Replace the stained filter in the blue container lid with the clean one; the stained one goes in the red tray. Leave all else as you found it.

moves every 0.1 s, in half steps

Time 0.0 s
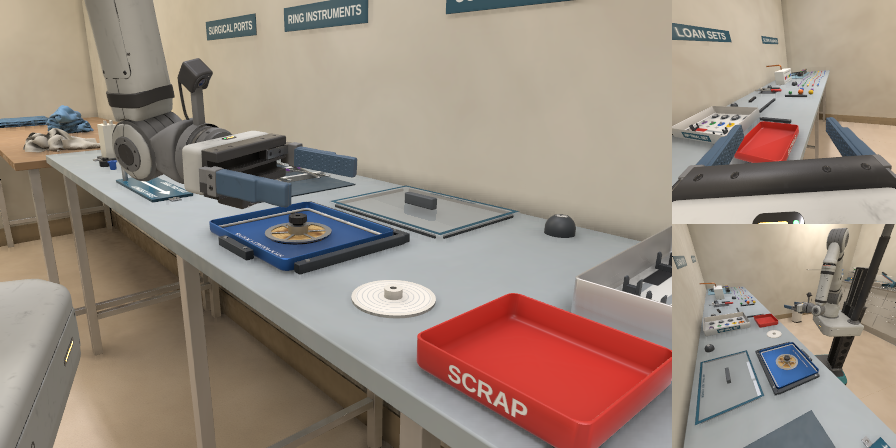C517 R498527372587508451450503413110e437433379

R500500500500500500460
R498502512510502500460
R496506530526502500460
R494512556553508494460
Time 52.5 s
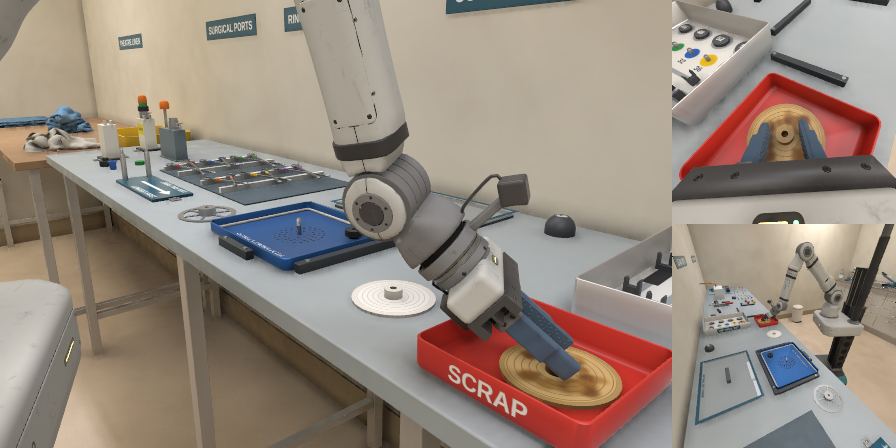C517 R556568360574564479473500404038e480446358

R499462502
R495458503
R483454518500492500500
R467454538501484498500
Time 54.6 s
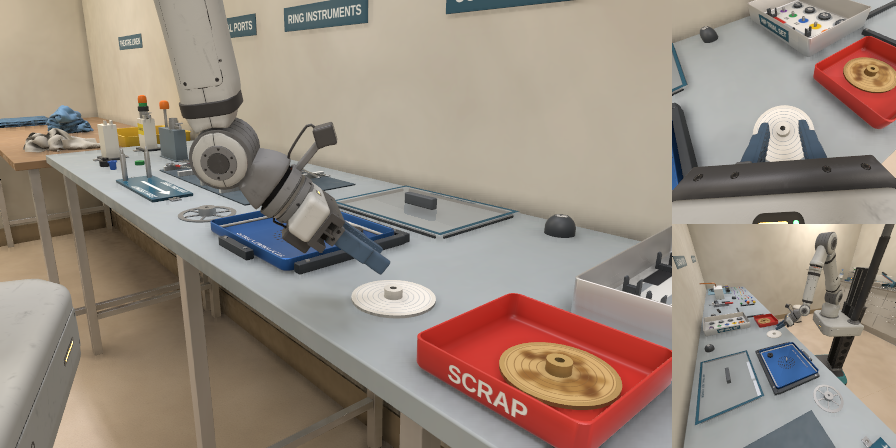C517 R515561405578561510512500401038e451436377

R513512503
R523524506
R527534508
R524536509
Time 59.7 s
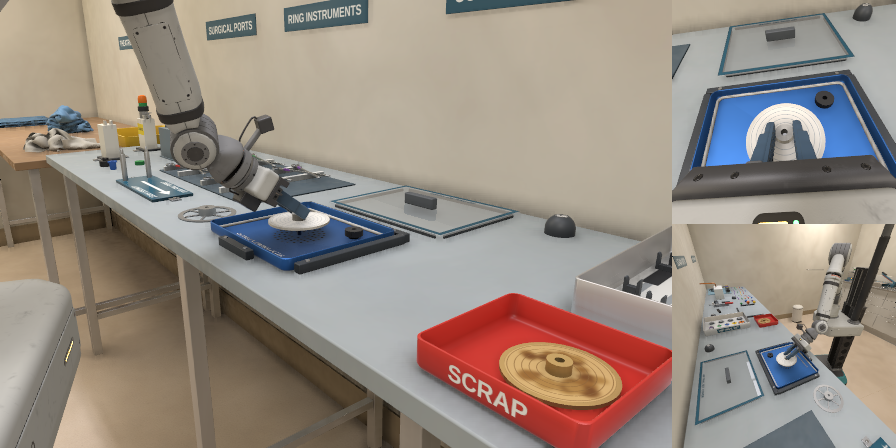C517 R485564475565561545557500418022e434449400

R500510500
R500510500
R500512497
R500512497
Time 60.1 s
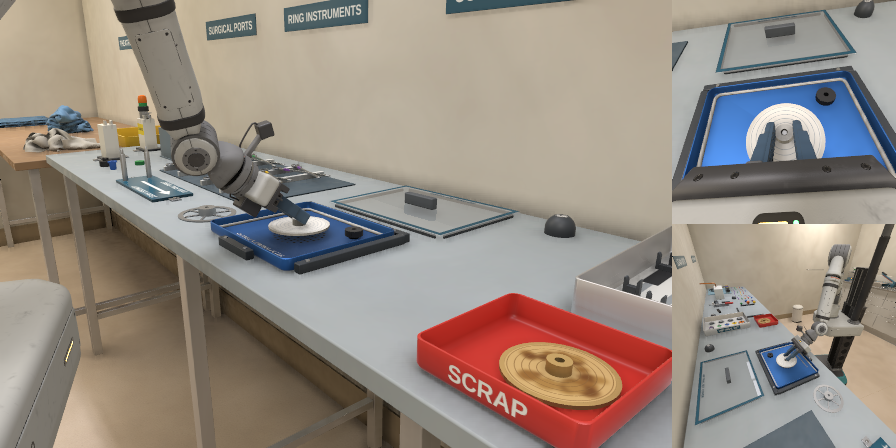C517 R485566475565561546557500418022e434451402

R500512500
R500512500
R500512500
R500510500500500500514
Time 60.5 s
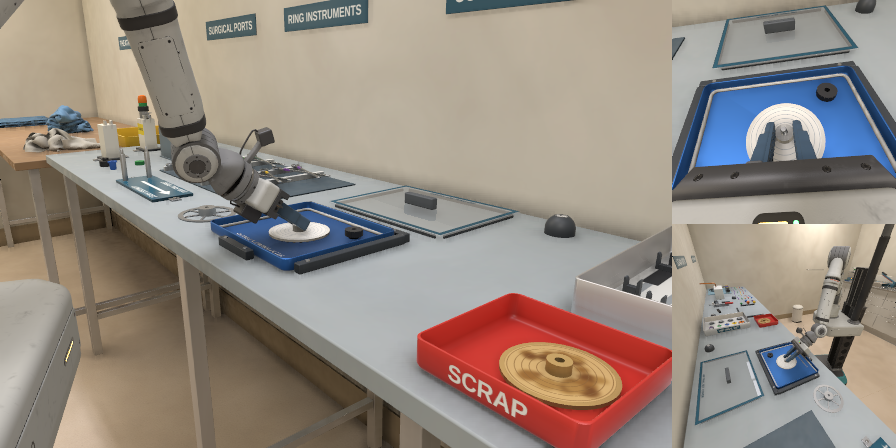C517 R485569475565561545557500418022e434453403

R500506500
hold
hold
hold
hold
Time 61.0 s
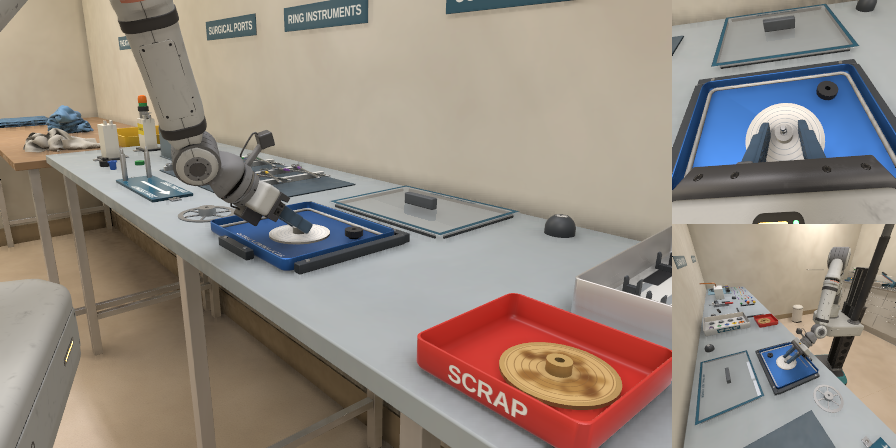C517 R485570475565561545557500418036e435453403

R500486500
R500474500
R500464500
R496460502500498500514
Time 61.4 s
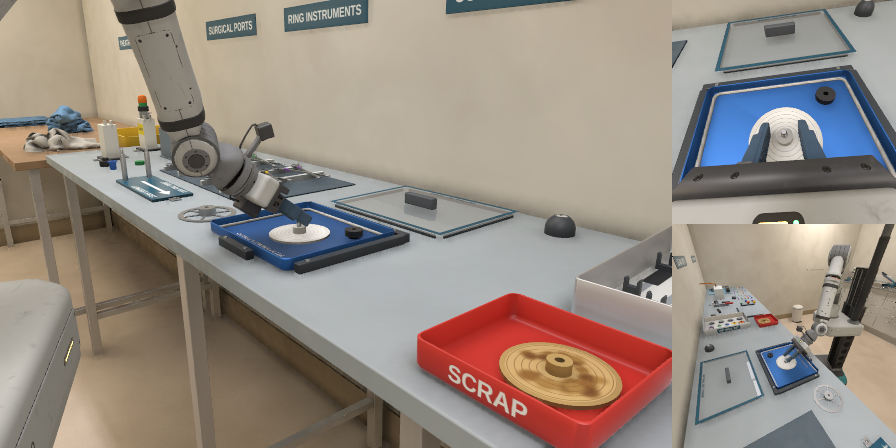C517 R485565475565561546557500418036e434450401

R478456515500492500500
R454454529501486498500
R430466546501484498500
R416482554501486498500
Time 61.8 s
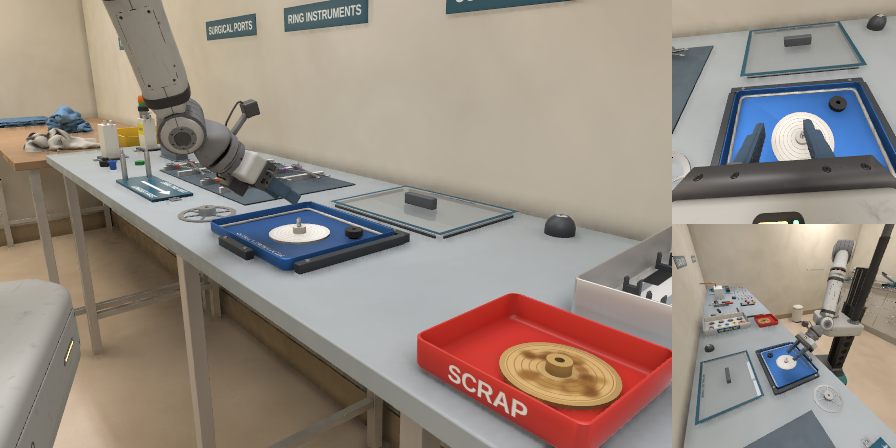C517 R476557481561560551564500423050e429446398

R410494559500488500500
R407498559500488500500
R407500559501486498500
R409500560503484500500
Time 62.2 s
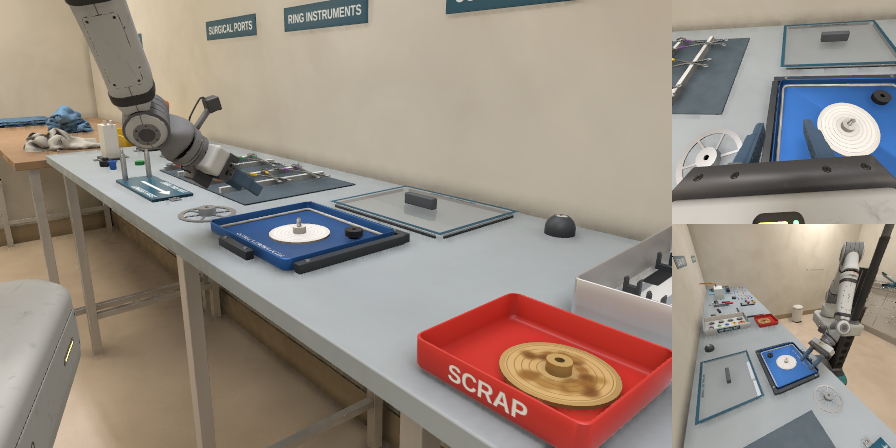C517 R457556493557560556571499429050e419448402

R410500559503486500500
R411500557500486500500
R414506554500486500500
R422514550501486498500
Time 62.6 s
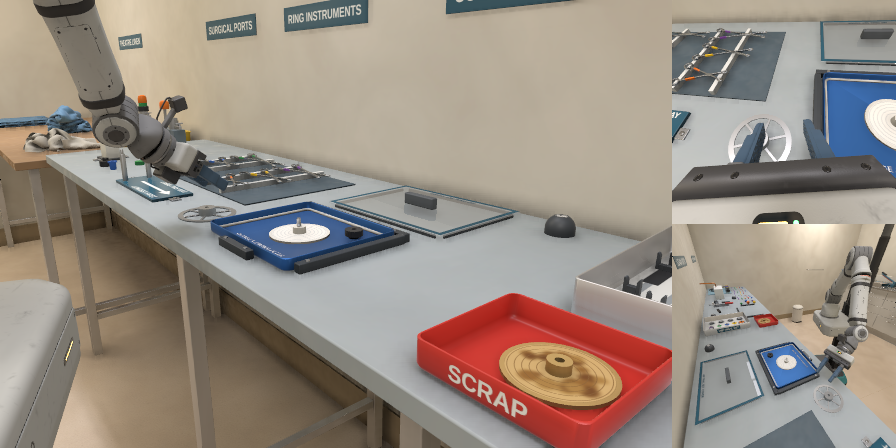C517 R438556505551559562577500437050e411453406

R444524535501488498500
R468526521502490501500
R488518508502494501500
hold
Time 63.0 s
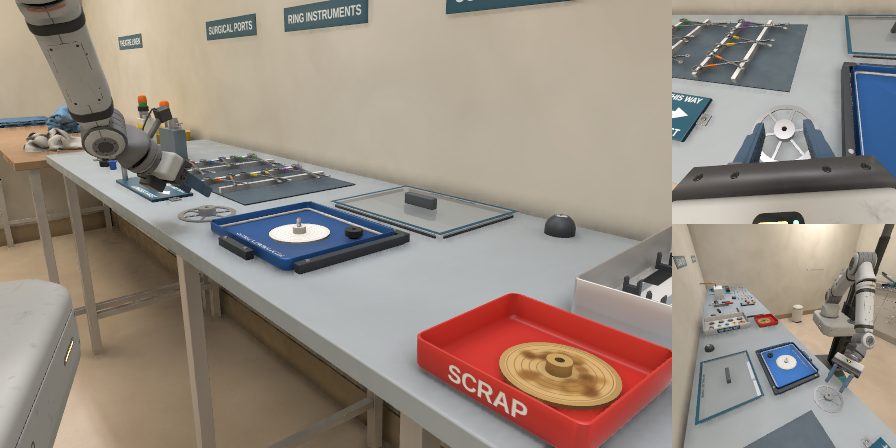C517 R430561510547559566581500442050e408458409

hold
hold
hold
hold
R508510509
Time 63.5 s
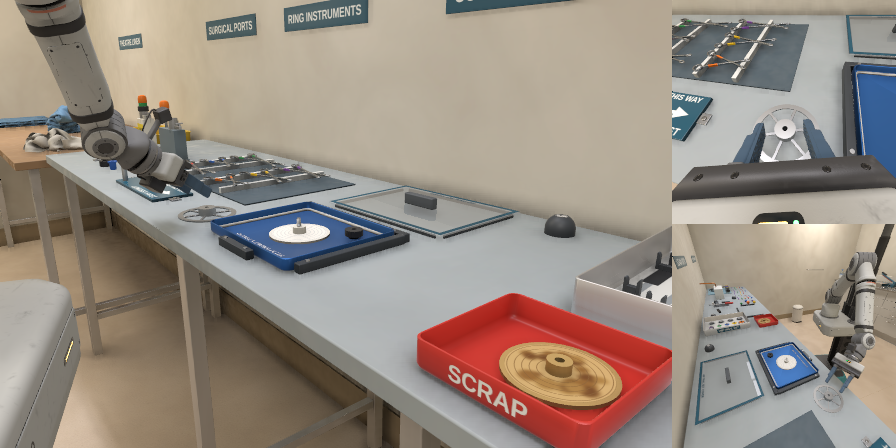C517 R430561511547558566582500442050e408458409

R513522518
R515534522
R512534520
R508530512
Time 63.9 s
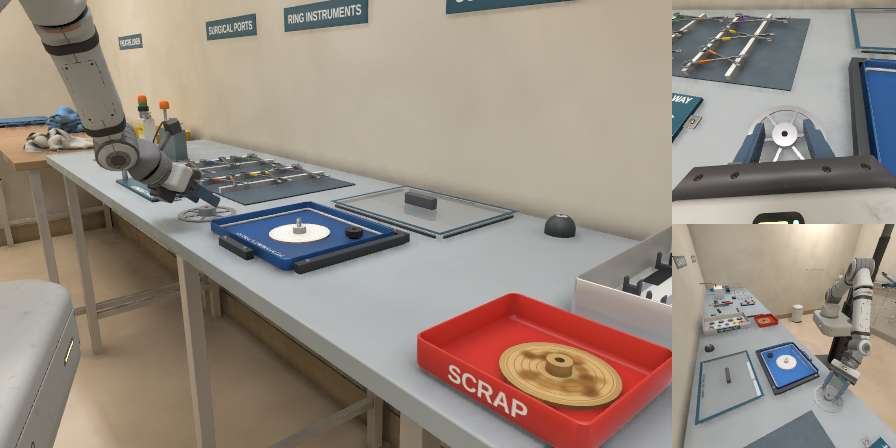C517 R433568515547558566582500442050e409464413

R503522505
R500514500
R498506499
hold
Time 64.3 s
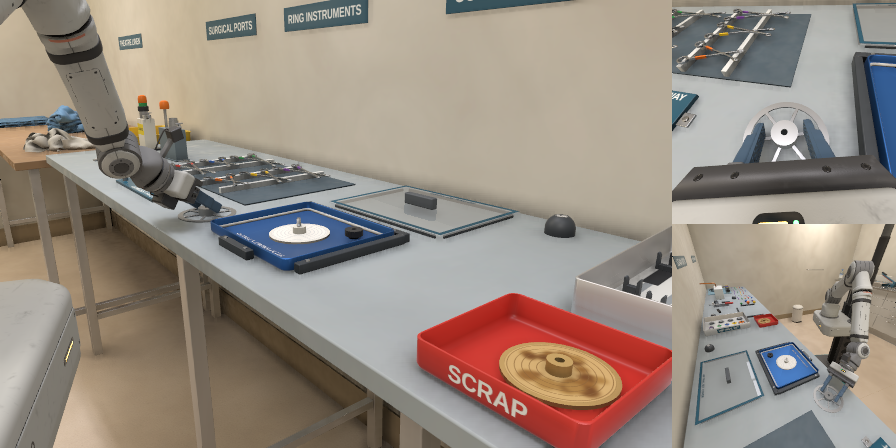C517 R433570515547558566582500442050e409466415

R500502500
R500502500500500500460
R500500500500500500460
R501498498500500500460
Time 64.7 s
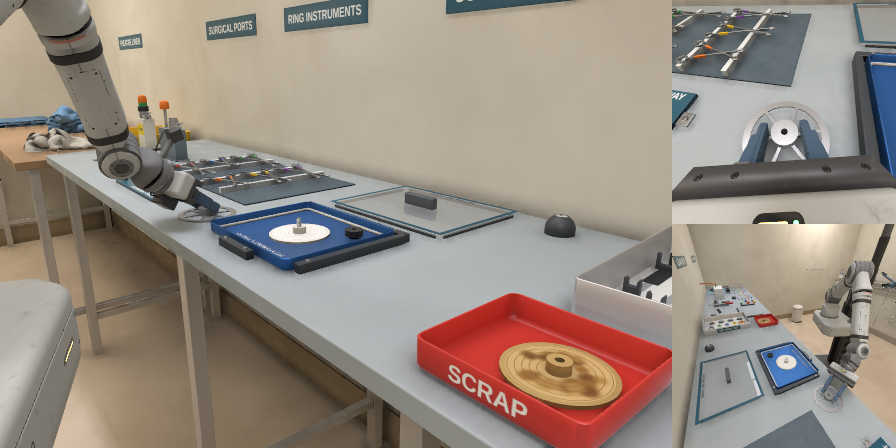C517 R433571515547558566582500442036e409467415

R501498498500500500460
R500500500
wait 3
R500490500
R501478498
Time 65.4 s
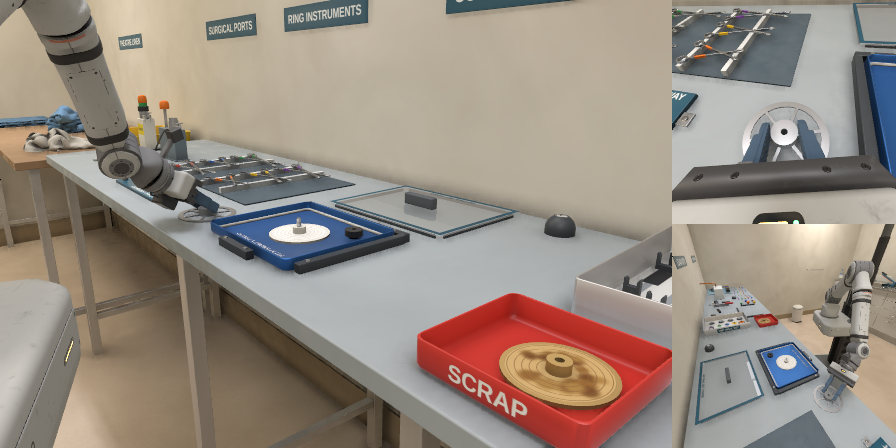C517 R433570515547559566582500442035e409466415

R508456493500504500500
R520442485500510500500
R545440466500516500500
R567450448500518500500
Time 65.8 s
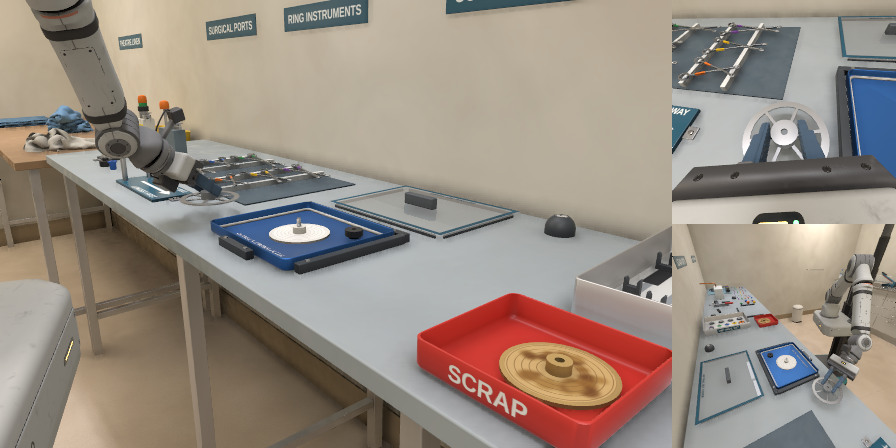C517 R438560512551559563578500437035e411459410

R584468436500516500500
R588484432500514500500
R590494431500514500500
R590498431500514500500
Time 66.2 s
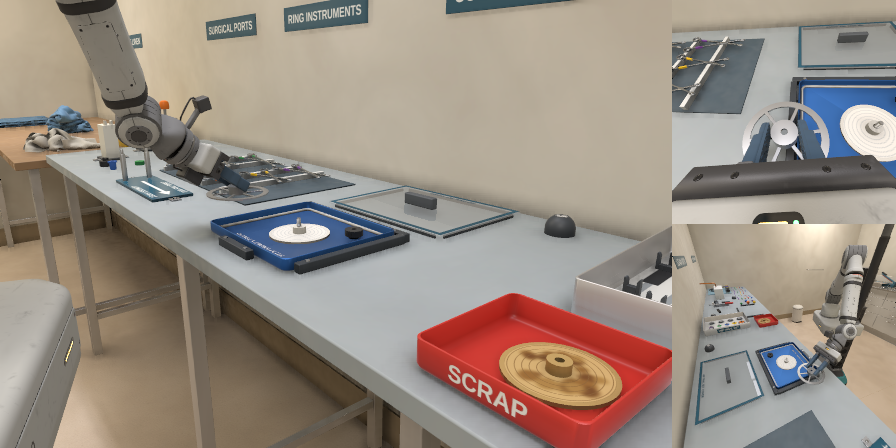C517 R456556498557559558571500429035e419451404

R589500430498514499500
R588498432500514497500
R582500435501512498500
R577502441500512500500
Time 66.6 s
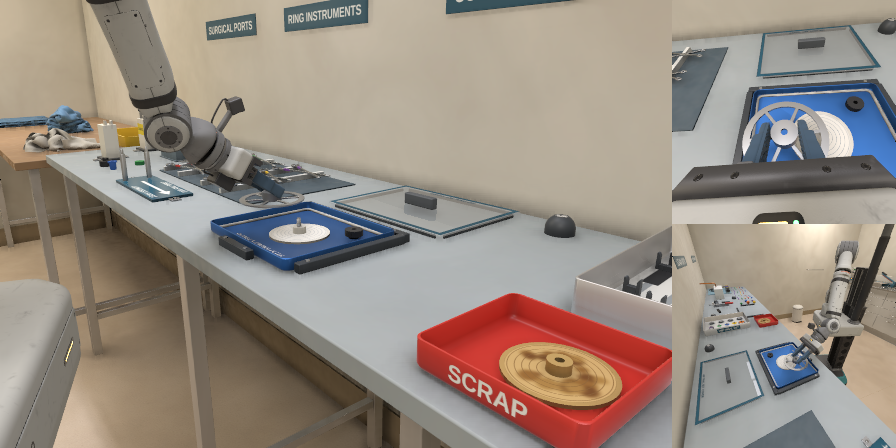C517 R474556484562558552564500423035e427447399

R565516450500512500500
R550528460500512500500
R527536478500508500500
R509534492
